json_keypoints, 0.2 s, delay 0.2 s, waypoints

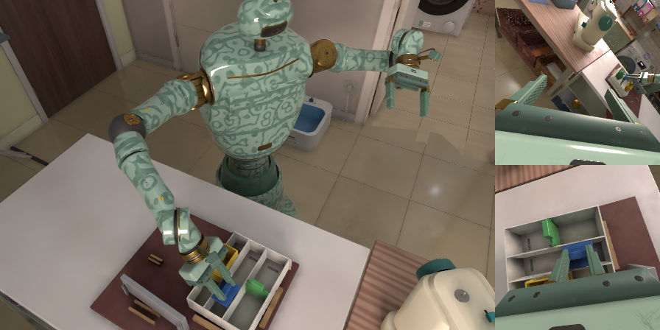R 677 -370 86, 47 30 -83, 56 -83 1, 31. L 481 290 264, 73 -44 -53, -29 -89 35, 110. Base. Camera 1062 -475 921, -63 28 -72, 42 91 -2
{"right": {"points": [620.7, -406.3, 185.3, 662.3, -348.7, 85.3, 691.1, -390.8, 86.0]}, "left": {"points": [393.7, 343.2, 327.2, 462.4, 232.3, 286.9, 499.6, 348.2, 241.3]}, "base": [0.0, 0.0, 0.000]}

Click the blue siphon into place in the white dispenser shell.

{"right": {"points": [622.9, -405.7, 162.4, 670.3, -360.7, 61.2, 682.2, -378.1, 61.3]}, "left": {"points": [395.7, 342.3, 326.6, 464.2, 231.4, 286.2, 501.5, 347.3, 240.6]}, "base": [0.2, -0.2, -0.001]}
